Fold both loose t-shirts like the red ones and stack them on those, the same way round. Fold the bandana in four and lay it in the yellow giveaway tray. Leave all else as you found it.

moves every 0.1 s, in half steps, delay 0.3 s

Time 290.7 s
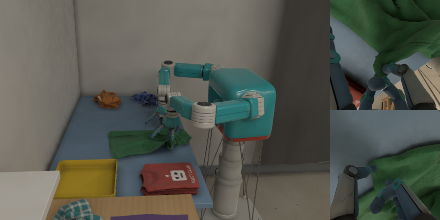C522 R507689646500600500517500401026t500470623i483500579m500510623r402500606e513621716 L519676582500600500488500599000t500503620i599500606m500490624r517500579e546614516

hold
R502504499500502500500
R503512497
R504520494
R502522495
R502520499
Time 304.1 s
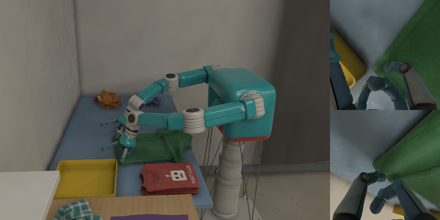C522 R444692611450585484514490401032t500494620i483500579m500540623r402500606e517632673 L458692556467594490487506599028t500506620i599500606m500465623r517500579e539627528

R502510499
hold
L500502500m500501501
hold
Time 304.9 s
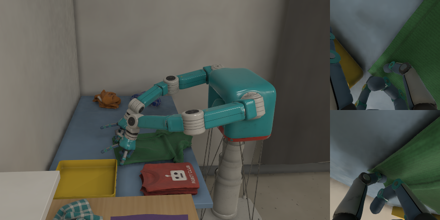C522 R443696611449585483514489402031t500495619i483500579m500540623r402500606e518634672 L458695556466594490487506599027t500506620i599500606m500465623r517500579e538628529

hold
hold
hold
hold
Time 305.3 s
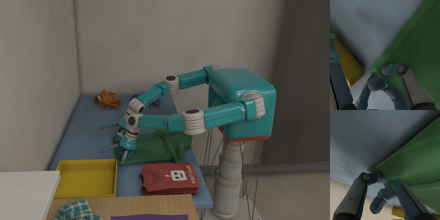C522 R444696611449585483514489402031t500495619i483500579m500540623r402500606e518634672 L459694556466593489487507599019t500500618i599500606m500468625r517500579e538628529

Lm500504500
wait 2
Rt500505498m500491501
Rm500493502
Rt500504499m500493502
Rm500492501
Rm500491501
Rm500490500
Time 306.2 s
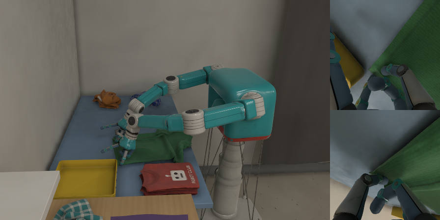C522 R444696611450585483515489402021t500500617i483500579m500534625r402500606e518634672 L459694556466593489487507599019t500500618i599500606m500468625r517500579e538628529

Rm500489499
Rm500488498
Rm500488497
Rm500488497
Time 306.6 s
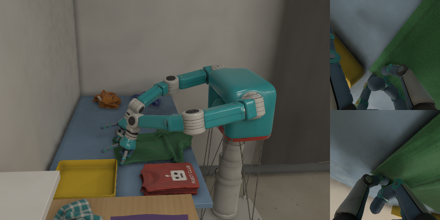C522 R444696610450585483515489402014t500500618i483500579m500528626r402500606e518634672 L459694556466593489487507599019t500500618i599500606m500468625r517500579e538628529

Rm500489497
Rm500489497
Rm500489497
Rm500489497
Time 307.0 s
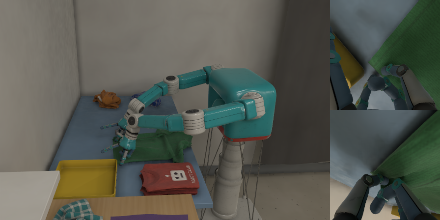C522 R444696610450585483515489402004t500500618i483500579m500517624r402500606e518634672 L459694556466593489487507599019t500500618i599500606m500468625r517500579e538628529

Rm500488496
Rm500488495
Rm500487494
hold
Rm500487494
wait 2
R500502504 L501502502
R500500504 L501498502
R501498504 L501490502
R501496502 L501484502m500504500
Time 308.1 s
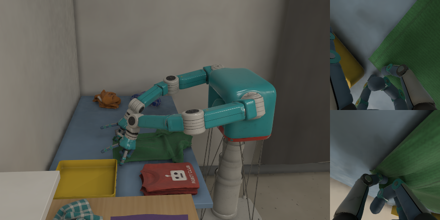C522 R444695610450585483515489402002t500498619i483500579m500514624r402500606e518634672 L459694556466593489487507599019t500500618i599500606m500468625r517500579e538628529

R501496502 L500484500
hold
hold
Rt500502499m500494497 L503496501
